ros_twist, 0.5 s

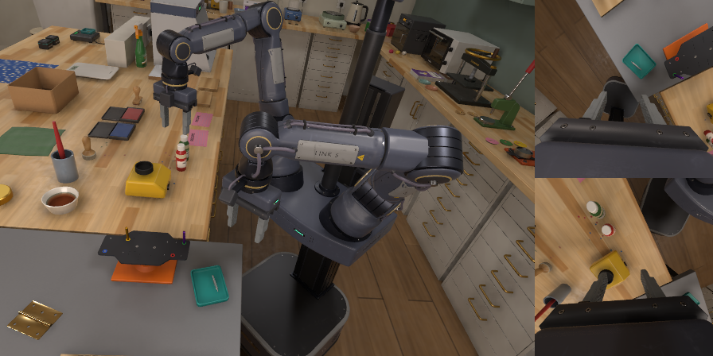R 380 -310 214, 1 0 -100, -37 93 0, 60. L 472 105 194, 0 0 -100, 22 -98 0, 60. Camera 848 453 702, -62 -52 -59, -71 69 14

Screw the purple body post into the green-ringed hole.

finished: true
